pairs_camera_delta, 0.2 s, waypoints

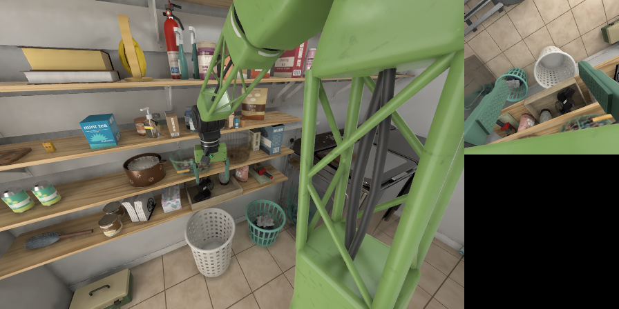R -78 92 615, 0 88 48, -98 8 -16, 104. Base. Camera 887, 0 -88 -48

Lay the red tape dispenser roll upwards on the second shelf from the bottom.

position x=-1 y=+0 z=+0 rotation rx=+0.1 ry=+0.1 rz=-0.1 | base forward=-10 left=+39 turn_left=-6.7
